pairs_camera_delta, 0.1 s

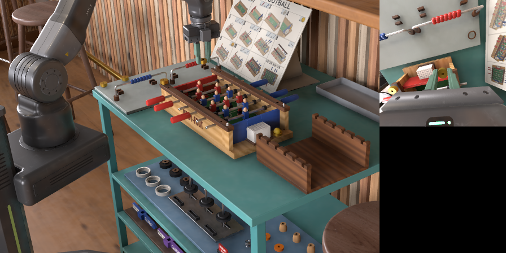R 44 -222 2089, 6 88 47, 93 -22 30, 23. Base. Camera 897, -7 -88 -46

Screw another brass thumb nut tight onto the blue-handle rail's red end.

position x=+27 y=+1 z=-6 rotation rx=-1.5 ry=-15.9 rz=-8.8 grip=-23 | base forward=+0 left=+0 turn_left=+0.0
